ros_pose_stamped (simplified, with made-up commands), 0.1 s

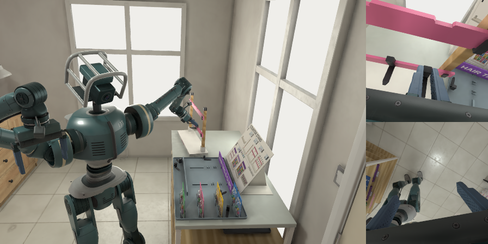R 333 -337 509, 1 0 -100, 0 -100 0, 110. L -16 751 216, 41 63 -66, 84 -54 0, 15. Base. Camera 1091 -533 933, -64 67 -38, 71 70 3
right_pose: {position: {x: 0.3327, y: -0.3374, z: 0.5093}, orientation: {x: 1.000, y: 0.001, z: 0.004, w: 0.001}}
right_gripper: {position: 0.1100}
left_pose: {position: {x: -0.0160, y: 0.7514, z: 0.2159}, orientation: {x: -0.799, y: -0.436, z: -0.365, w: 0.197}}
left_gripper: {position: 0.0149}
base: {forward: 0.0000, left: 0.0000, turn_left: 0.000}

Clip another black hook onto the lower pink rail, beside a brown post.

right_pose: {position: {x: 0.3329, y: -0.3376, z: 0.5092}, orientation: {x: 1.000, y: 0.001, z: 0.003, w: 0.001}}
left_pose: {position: {x: -0.0111, y: 0.7596, z: 0.2149}, orientation: {x: -0.797, y: -0.438, z: -0.365, w: 0.200}}
left_gripper: {position: 0.0001}
